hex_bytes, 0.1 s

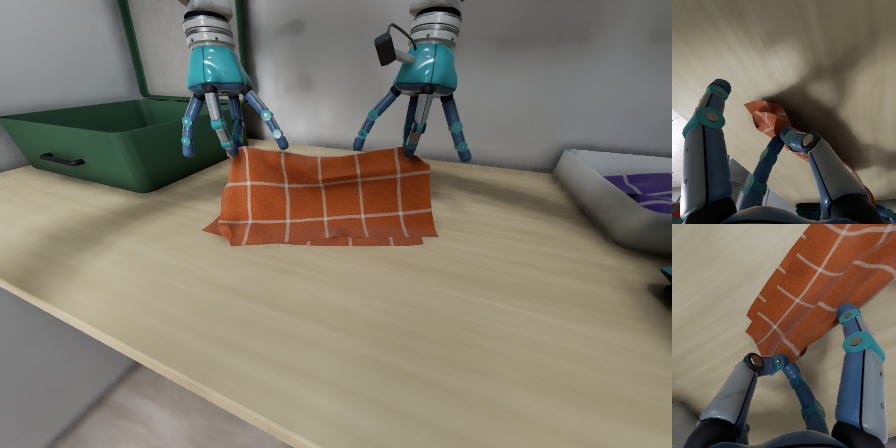R 109 110 359, -11 97 -20, 10 21 97, 0, tips 0 -2 121, 75 0 122, 0 6 120, -83 0 119. L -158 111 379, 8 97 -22, 3 21 98, 0, tips 0 4 124, 75 0 121, 0 -9 124, -76 0 122. Base. Head 4 34. Camera 1014, 0 56 83, 100 0 0

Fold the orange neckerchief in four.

80D79978480D8157FCFFF8008008008008008008008008008008008007F479D7888087DC806FFF800800800800800800800800800800800800800800800800800
